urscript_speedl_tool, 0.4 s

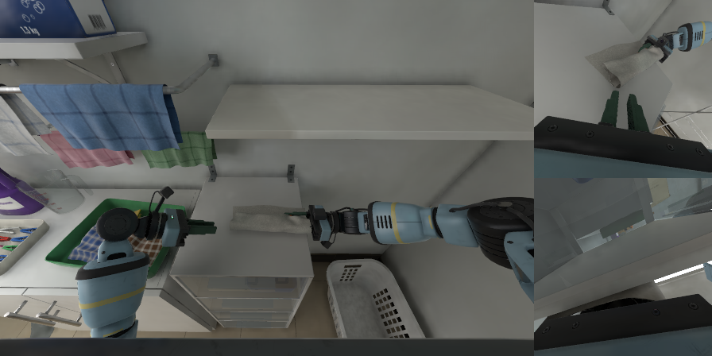R 68 492 325, -100 0 3, -3 -18 -98, 39. L -163 455 279, 80 53 28, 51 -34 -79, 16. Base. Head 0 43. Camera 1395, 0 68 73, 100 0 0

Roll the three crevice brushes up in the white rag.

speedl(in_tool([-0.025, -0.009, 0.002, 0.02, 0.00, 0.71]), a=5) # right
rq_move(187) # right
speedl(in_tool([0.000, 0.000, 0.000, 0.00, 0.00, 0.00]), a=5) # left
rq_move(218) # left
set_base([0.000, 0.000, 0.000])
set_head([0.00, 0.00])
